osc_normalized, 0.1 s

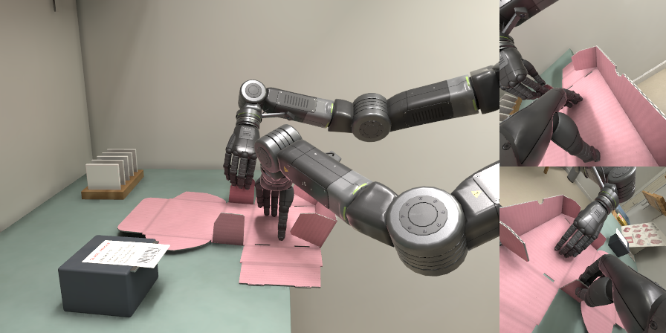R 641 -165 860, 13 2 -99, -10 100 0, 0, tips 15 39 124, 21 53 125, 4 53 125, -13 53 122, -27 51 109. L 545 -41 815, 3 -2 -100, -15 99 -2, 96, tips 14 11 122, 21 -105 124, 5 -107 125, -13 -107 122, -28 -104 103. Base. Camera 472 853 1200, 15 -95 -28, -99 -15 -1

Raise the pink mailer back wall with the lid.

[-0.025, 0.003, 0.000, 0.004, -0.081, -0.014, 1.00, 0.013, 0.056, -0.031, -0.006, -0.031, -0.013, -0.001, -0.021, -0.007, 0.005, -0.009, -0.002, 0.000, 0.000, 0.000, 0.000, 0.000, 0.000, 0.000, 0.000, 0.000, -1.00, 0.000, 0.000, 0.000, 0.000, 0.000, 0.000, 0.000, 0.000, 0.000, 0.000, 0.000, 0.000, 0.000, 0.000, 0.000, 0.000, 0.000, 0.000]
